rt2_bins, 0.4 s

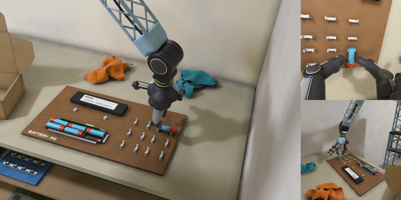R 611 -377 84, 20 2 -98, 98 -11 19, 27, tips 0 -26 176, 30 125 156, 0 24 178, -30 124 157. Camera -275 -498 839, 78 14 -61, 21 -98 4

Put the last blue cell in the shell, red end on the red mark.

0 131 118 120 130 129 128 211 128 128 128 128 128 128 128 128 128 128 128 128
